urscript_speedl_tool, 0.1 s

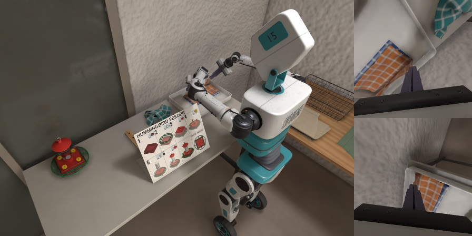R 273 1010 1526, -56 80 22, 52 55 -65, 2. L 81 1009 1367, -31 84 44, -95 -29 -12, 2. Base. Camera 1120, 0 69 72, 100 0 0

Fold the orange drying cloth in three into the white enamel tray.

speedl(in_tool([0.001, 0.057, 0.005, 0.00, 0.00, 0.00]), a=5) # right
rq_move(255) # right
speedl(in_tool([0.050, -0.043, 0.013, 0.01, 0.04, 0.17]), a=5) # left
rq_move(255) # left
set_base([0.000, 0.000, 0.00])
